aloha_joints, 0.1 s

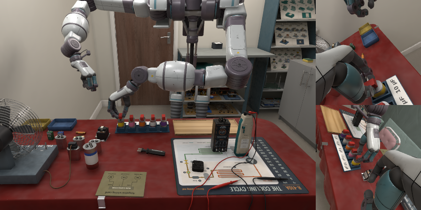R joints 59 103 -84 115 128 -34 -74, 375 -527 196, 1 -1 -100, 57 82 0, 10, tips 24 37 133, 26 80 136, 8 54 93. L joints 64 6 -90 96 44 -54 18, 441 -336 97, -1 -2 -100, -25 97 -1, 12, tips 22 -41 153, 34 -72 155, 9 -73 154. Torso joints 554. Base. Camera 1438 65 600, -90 -18 -39, -19 98 -1
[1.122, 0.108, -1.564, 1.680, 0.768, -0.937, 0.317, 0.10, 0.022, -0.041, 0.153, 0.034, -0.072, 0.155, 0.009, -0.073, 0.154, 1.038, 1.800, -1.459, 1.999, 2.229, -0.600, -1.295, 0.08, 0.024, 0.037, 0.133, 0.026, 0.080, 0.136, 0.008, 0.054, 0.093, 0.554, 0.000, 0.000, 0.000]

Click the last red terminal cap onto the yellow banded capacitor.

[1.126, 0.107, -1.577, 1.672, 0.768, -0.923, 0.322, 0.00, 0.026, -0.075, 0.139, 0.030, -0.053, 0.147, 0.008, -0.057, 0.146, 1.037, 1.799, -1.461, 1.997, 2.229, -0.600, -1.295, 0.08, 0.024, 0.037, 0.133, 0.026, 0.079, 0.136, 0.008, 0.054, 0.092, 0.555, 0.000, 0.000, 0.000]
